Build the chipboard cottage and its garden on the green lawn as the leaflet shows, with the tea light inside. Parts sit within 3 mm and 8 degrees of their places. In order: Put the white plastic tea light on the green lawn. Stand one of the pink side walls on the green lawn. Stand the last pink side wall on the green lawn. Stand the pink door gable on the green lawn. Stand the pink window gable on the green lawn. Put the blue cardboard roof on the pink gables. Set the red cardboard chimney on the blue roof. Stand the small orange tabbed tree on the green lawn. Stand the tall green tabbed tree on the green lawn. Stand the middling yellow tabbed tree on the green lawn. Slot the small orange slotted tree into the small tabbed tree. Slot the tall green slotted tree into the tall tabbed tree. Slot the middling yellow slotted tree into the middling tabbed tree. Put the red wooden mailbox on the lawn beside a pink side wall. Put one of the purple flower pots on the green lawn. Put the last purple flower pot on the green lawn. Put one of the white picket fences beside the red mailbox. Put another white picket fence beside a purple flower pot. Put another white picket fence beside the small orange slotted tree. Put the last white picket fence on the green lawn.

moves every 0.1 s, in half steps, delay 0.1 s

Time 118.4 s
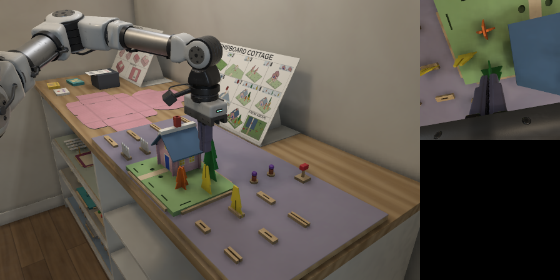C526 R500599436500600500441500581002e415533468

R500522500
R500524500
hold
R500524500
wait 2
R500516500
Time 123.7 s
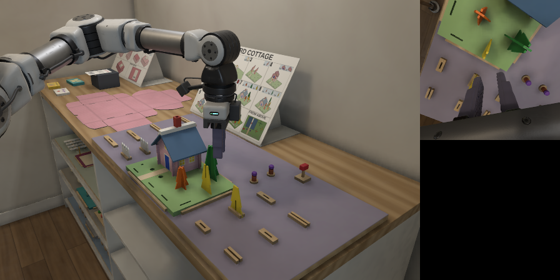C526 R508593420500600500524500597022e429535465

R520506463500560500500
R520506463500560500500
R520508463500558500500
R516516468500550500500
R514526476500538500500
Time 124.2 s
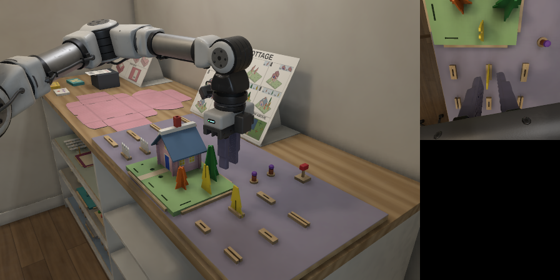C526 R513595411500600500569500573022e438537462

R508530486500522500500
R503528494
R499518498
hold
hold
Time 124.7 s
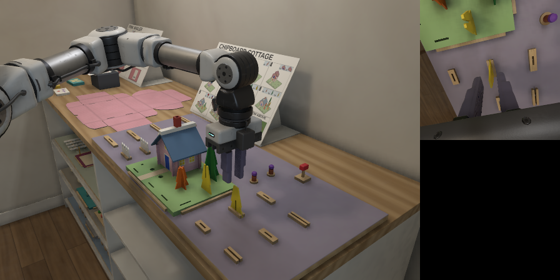C526 R515601407500600500581500559022e442541461

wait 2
R500508500
R500518500
R500532500
R500540500
R500538500
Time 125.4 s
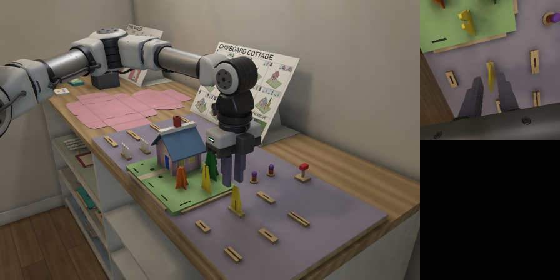C526 R515604408500600500581500559022e442543461

R502526499
R500514500
hold
hold
R500498500500502500478
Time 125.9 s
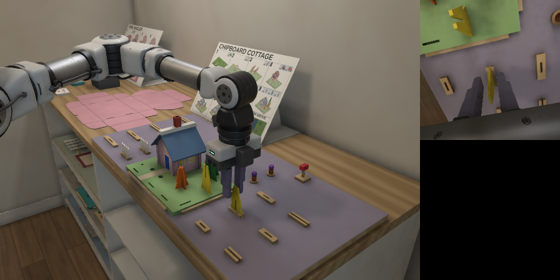C526 R515610408500600500581500559022e442545461

hold
hold
hold
hold
hold
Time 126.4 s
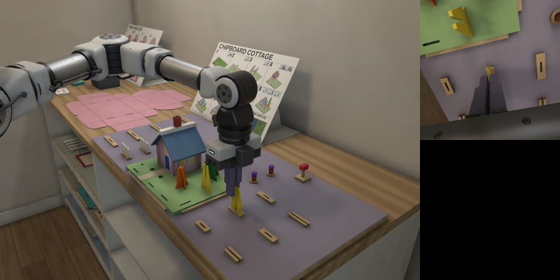C526 R515610408500600500581500558003e442545461

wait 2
R500488500
R500472500
R500446500
R498424501500496500500e495468499
R494410506500482500500e488460500
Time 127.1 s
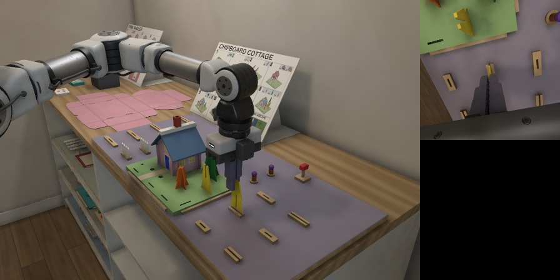C526 R515605408500600500581500558002e442543461

R488412511500466500500
R481434515500450500500
R478460517500442500500
R475482517498440501500
R476490518500440500500
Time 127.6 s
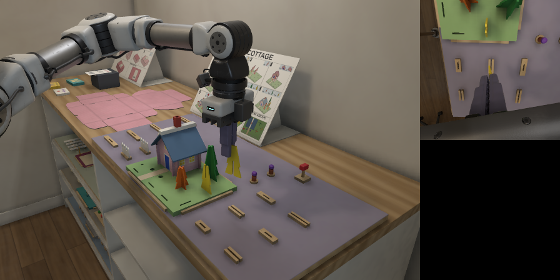C526 R512587410500600500559500581002e437533462

R476494518500438500500
R476494518500438500500
R475494517500440500500
R475494517501440502500
R476496518501438502500
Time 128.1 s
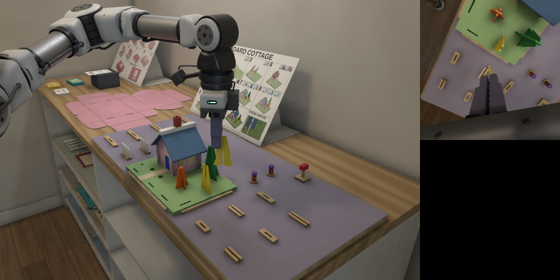C526 R506585415500600500510500599002e429528463

R478496517500438500500
R476494518500438500500
R475496517500442500500
R478504515500448500500
R484516512498458501500
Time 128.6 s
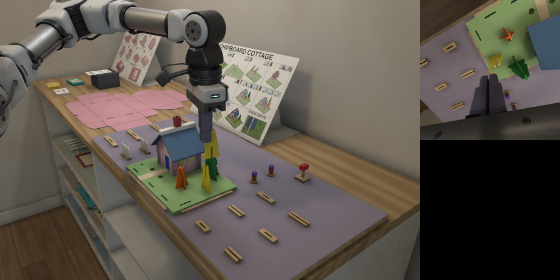C526 R500584419500600501459499591002e421523464

R491524508498474501500
R497528502500490500500
R500520500
hold
R500500500
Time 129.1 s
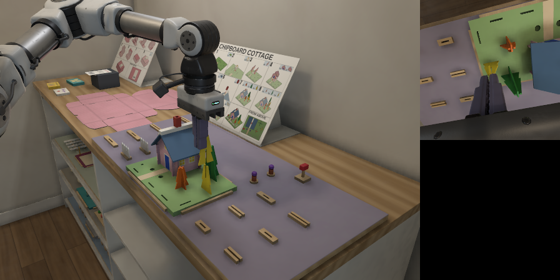C526 R497589421500600500441500581002e418523464

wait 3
R500502500
R500504500
R500506500
R500506500
R499508498
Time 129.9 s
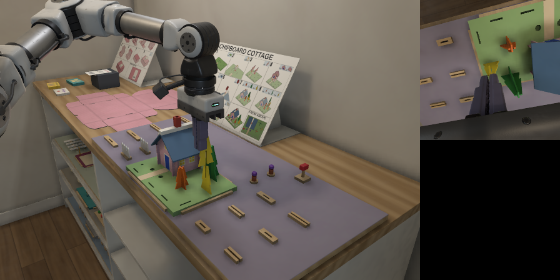C526 R497589421500600500441500581002e418523465

R499508498
R500508500
R500508500
R500506500
hold
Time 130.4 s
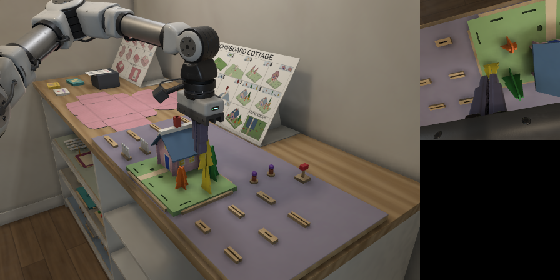C526 R497591421500600500441500581002e419524465

hold
R500510500
R500520500
R500530500
R500534500
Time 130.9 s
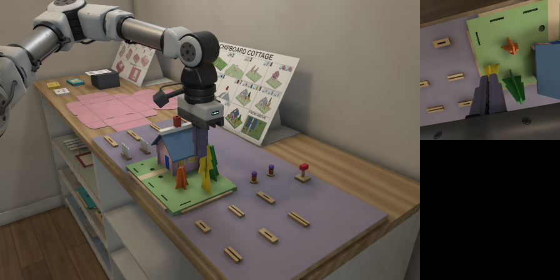C526 R497594421500600500441500581002e419525465

R500536500
R500538500e504528507
R499536498e504528507
R500536500e503520505
R500528500
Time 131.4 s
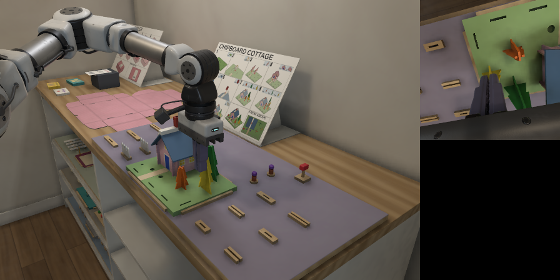C526 R497603421500600500441500581002e420531466

R500522500
R500518500
R500520500
hold
hold
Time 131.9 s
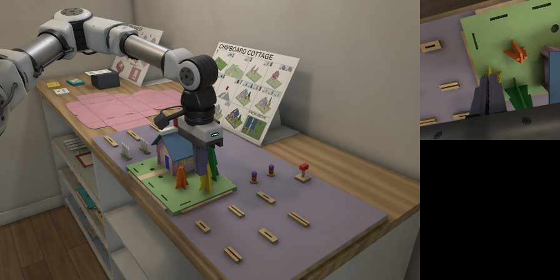C526 R497605421501600501441500581002e421531466

R500514500
R500508500
R501500502
R501496502
R501494502
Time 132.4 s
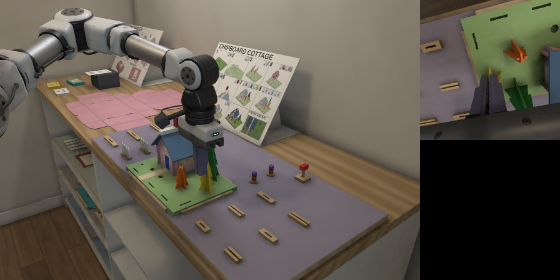C526 R497605421500600501441500581002e421531466

hold
hold
hold
hold
R498502501
hold
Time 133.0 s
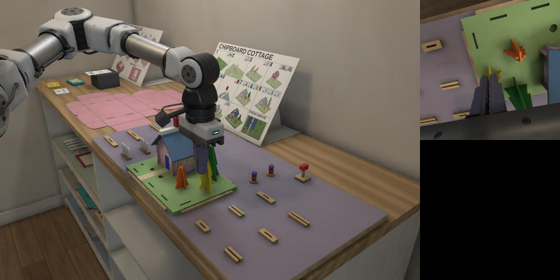C526 R498604421500600500441500581002e421531466

R498504501
R500504500
R499508498
R499510498
R500510500
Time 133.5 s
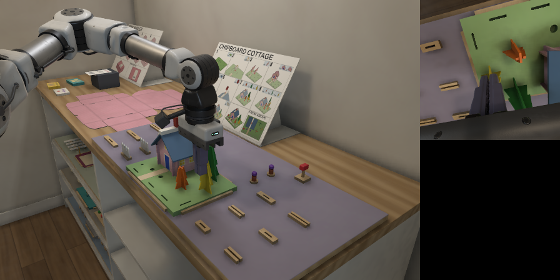C526 R497605421500600500441500581002e420531466

R500510500
R500510500
R500508500
R500506500
hold
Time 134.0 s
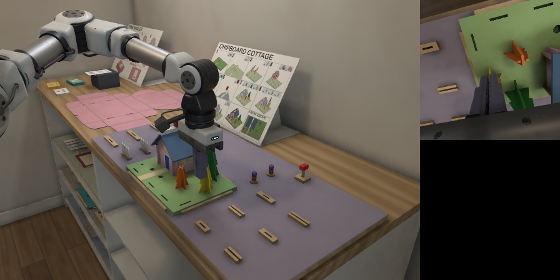C526 R497607421500600500441500581002e421532467

hold
R500500500
hold
hold
hold
R500500500500500500512
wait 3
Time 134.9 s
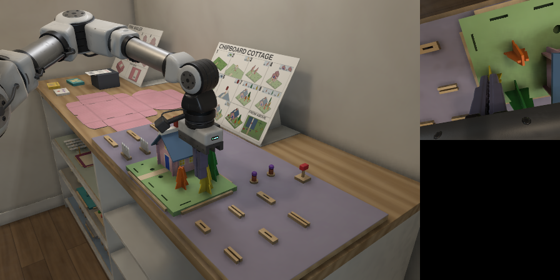C526 R497607421500600500441500581002e421532467

hold
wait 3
R501490502
R501476502499500498526
R501452502
R504436500500504500500
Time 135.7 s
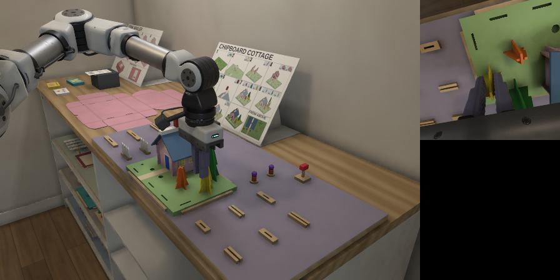C526 R497605421500600500441500581014e420531466

R530438508501520502500
R556456517499540503500
R577482523498554504500
R587500527498560504500
R589508527499562503500
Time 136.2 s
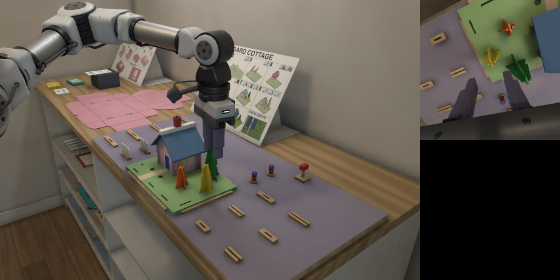C526 R507593424499600499461500592040e426529464

R588508528501562502500
R588508528502562503500
R588510528502562503500
R589510527502562503500
R588510530502562503500
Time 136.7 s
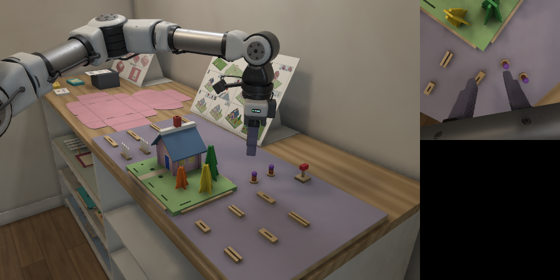C526 R529595430495600500514500599040e445535458

R588508530501562502500
R588510530503562501500
R590510529504562502500
R588516528504560502500
R573532523503550501500
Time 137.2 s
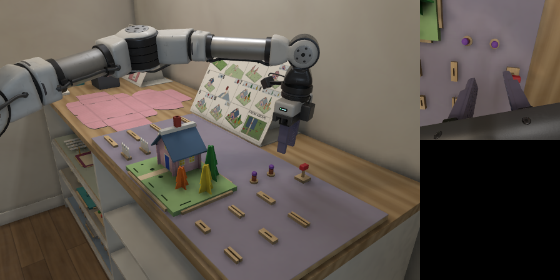C526 R551597437493600504562501578040e465540445

R552548519504536500500
R527550510502520499500
R512538505
R501522502
hold
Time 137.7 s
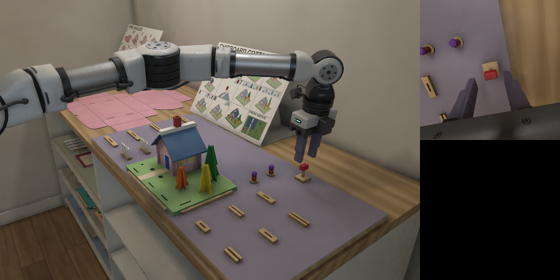C526 R562606440494600507581501558040e475546434

hold
hold
hold
R502510499
R502522499
R502530499
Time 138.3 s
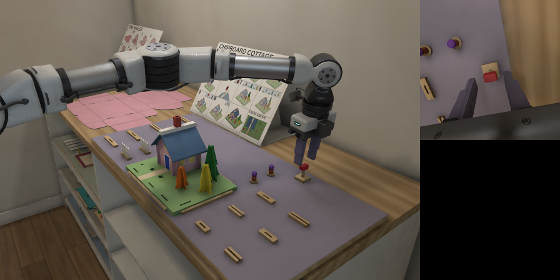C526 R562608440495600507581500559040e475547434

R500528500
R500518500
hold
R500500500
R500500500502500499479
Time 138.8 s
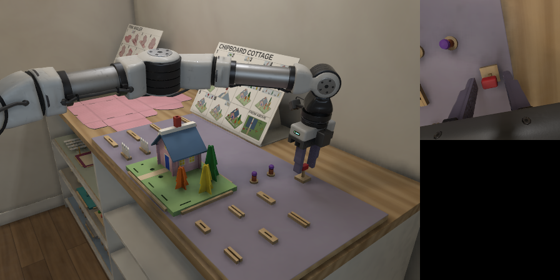C526 R562613440495600507581500559040e475550434

hold
hold
hold
hold
R500500500500500500496
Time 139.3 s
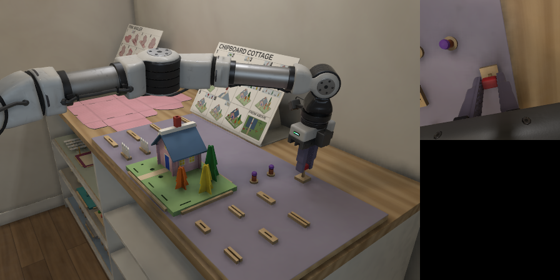C526 R562613440495600508581499559022e475550434

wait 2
R500486500
R500470500
R500442500
R498420501
R497396502
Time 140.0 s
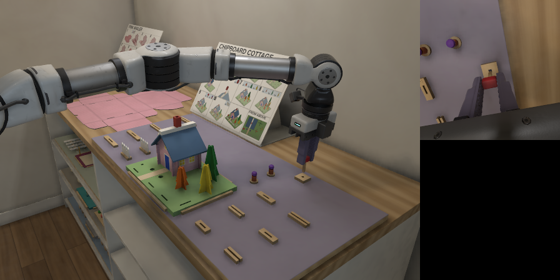C526 R562605440495600508581499559021e475547434

R486382503499506503500
R457388506499518503500
R424406511500532500500
R394432516500542500500
R381452517498550501500
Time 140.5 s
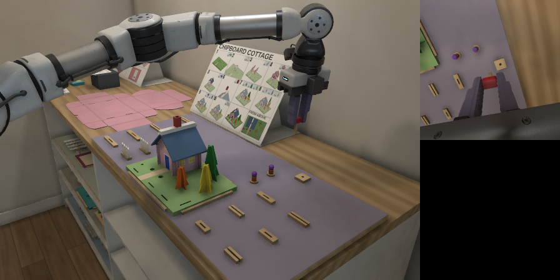C526 R552580442496599509589499546021e467533440

R374472517497552502500
R371482516498554501500
R369488517498554501500
R369490517499556503500e370504551
R369490517499554503500
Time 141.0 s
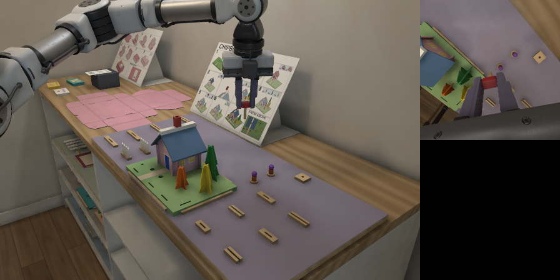C526 R521573447501599510600499502021e436526460

R371490516498554501500
R369488517498554501500
R369490517498556501500
R369492517499556503500
R371496516501554502500e359508486
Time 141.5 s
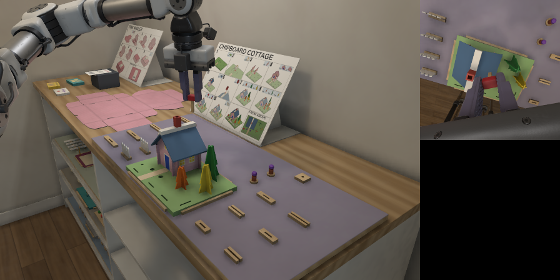C526 R489570451505599509590500456021e403529468

R373510515500554500500e357514475
R377528515498552501500e361536471
R395560514498544501500
R421588510500534500500
R455612505500520500500
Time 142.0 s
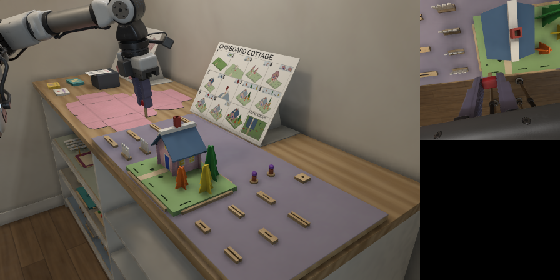C526 R459578456508599507564500423021e369537463

R481622499
R496616498500502500500
R502600499
R500570500
R500544500500500500500
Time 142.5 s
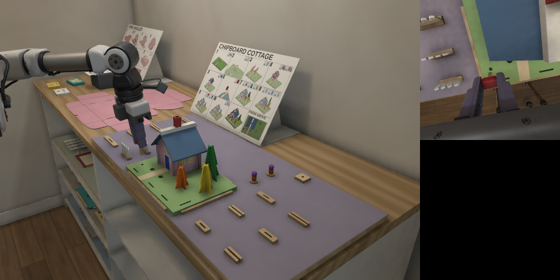C526 R455606456508600506559500419021e361553460

R500520500
hold
R500500500
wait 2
R500502500
R500504500498500501500
R499506498
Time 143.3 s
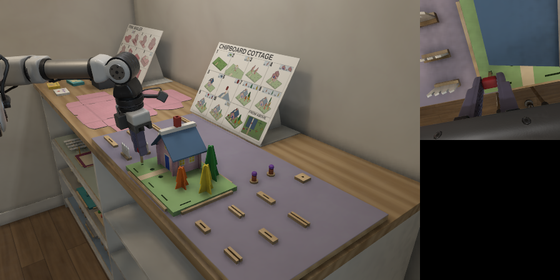C526 R455610456508600506559500419021e360556460

R499508498
R500510500
R500510500
R500510500
R500510500
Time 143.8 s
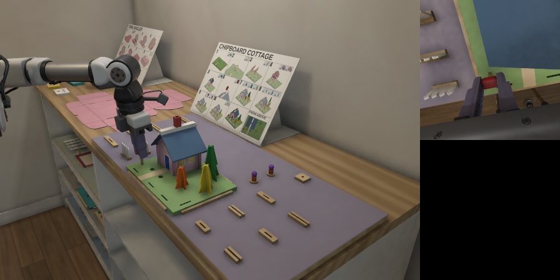C526 R455612456508600505559500419021e360557460

R500508500
hold
hold
R499502498497500499510
hold
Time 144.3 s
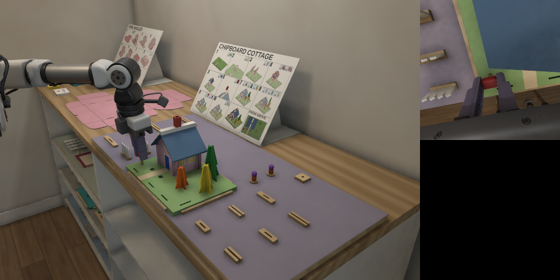C526 R455613456508600505559500419021e360558460

hold
hold
hold
hold
hold
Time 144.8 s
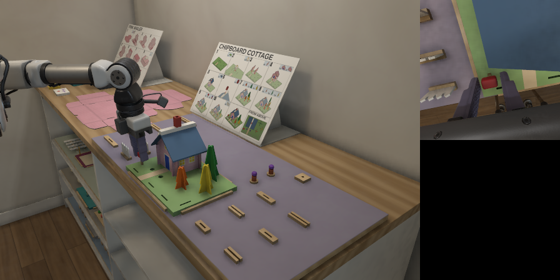C526 R455613456508600504559499419031e360558460

hold
hold
hold
hold
hold
R500488500
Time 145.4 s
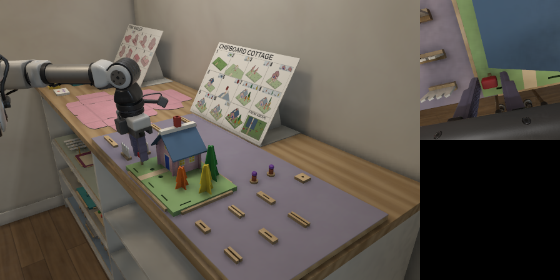C526 R455613456508600504559499419031e360558460

R500474500
R501448502
R501424502e505466504
R499400503
R501386502501500502500
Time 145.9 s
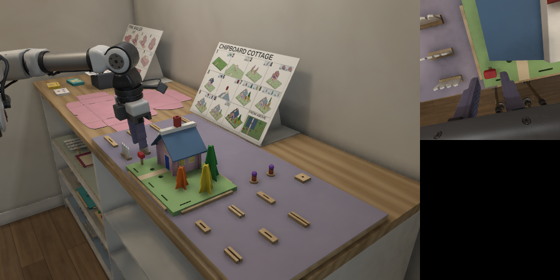C526 R455601456508600504559499419031e360553460

R514380501503500501500
R536388498502500499500
R572420493502500496500
R602454490503500494500
R620488489505500493500
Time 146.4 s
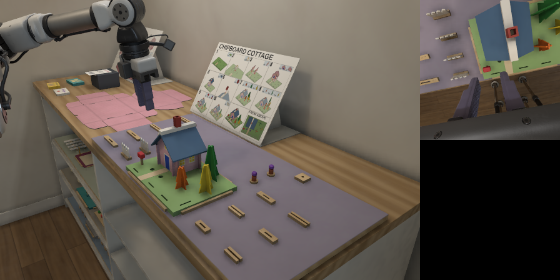C526 R465576455509599506559499419031e369539463

R625510489507500492500
R625528489507500492500
R624534487507500492500
R622538488507500492500
R623536490507500492500
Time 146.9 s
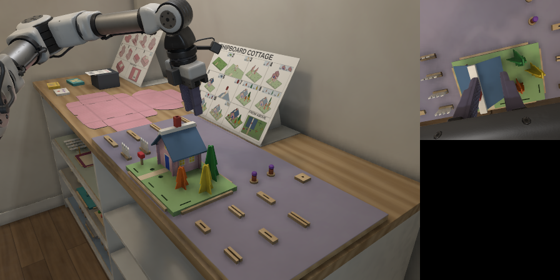C526 R492579452515598510559500419031e397535469

R623538490507500492500
R623538490507500492500
R620542489507500492500
R618546488507500492500
R611558490507500492500
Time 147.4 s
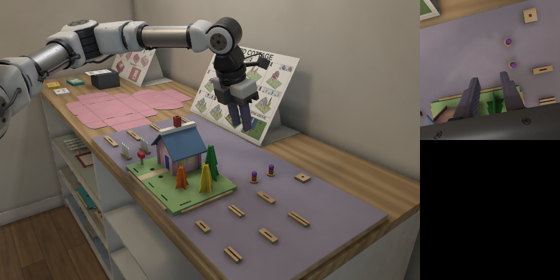C526 R526589448522596516559500419031e424538467

R599570492507500492500
R564582496e549550486
R527584499
R504568500
R500544500
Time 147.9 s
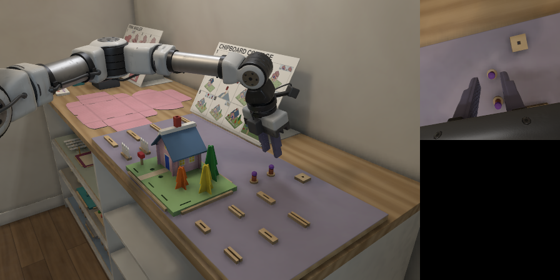C526 R543606446525595519559500419031e441547462

R500520500
hold
hold
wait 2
R500512500
R500522500
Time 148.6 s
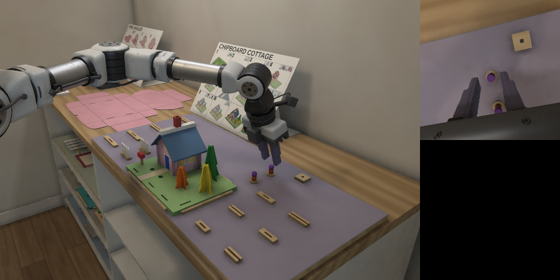C526 R543610446526595519559500419031e441550462

R499530498
R499528498
R500518500
hold
hold
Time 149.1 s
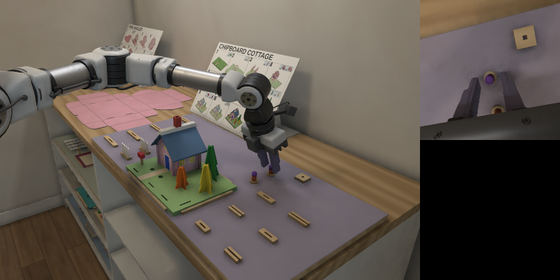C526 R542616446526595519559500419031e441553462

R500500500500500500479
hold
hold
hold
hold
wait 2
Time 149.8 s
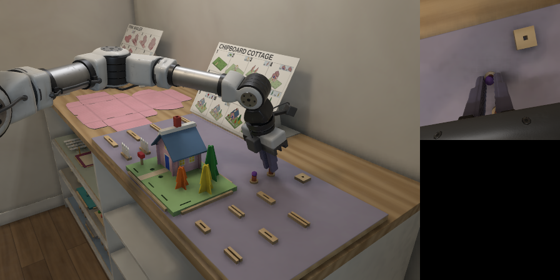C526 R543616446526595519559500419013e441553462

R500500500500500500497
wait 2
R500488500
R500472500
R500444500
R496422500
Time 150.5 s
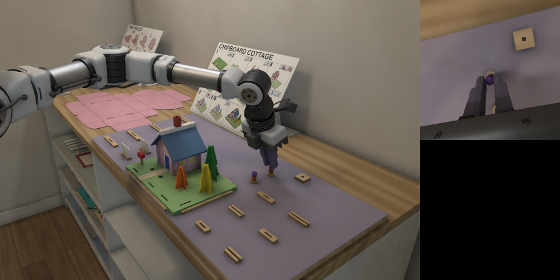C526 R543613446526595519559500419013e441552462

R471406498
R441404494
R410420491e422460524
R390442489500500500500e406476526
R377460487
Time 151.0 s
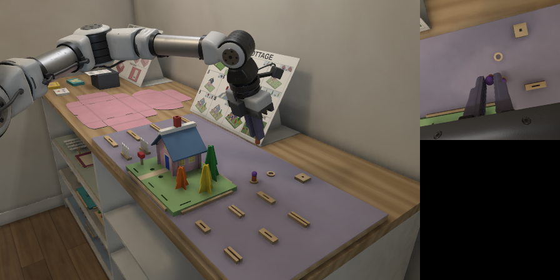C526 R530591445526595519559500419013e432540465

R372468485
R370472486
R370474486
R370480486
R371490484
